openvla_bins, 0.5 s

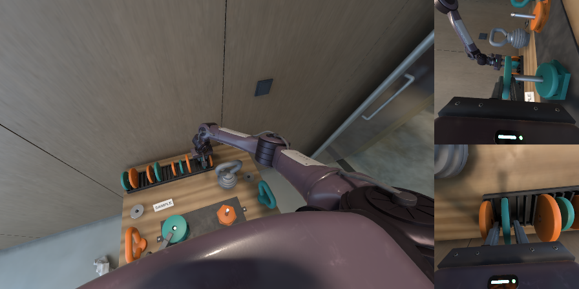R -87 80 863, -6 44 89, -95 24 -19, 30. L -192 378 597, 42 -73 55, 0 60 80, 14. Base. Camera 822, 0 -60 -80

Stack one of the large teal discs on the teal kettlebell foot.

128 128 128 128 128 128 1 128 149 155 127 128 127 125 128 128 128
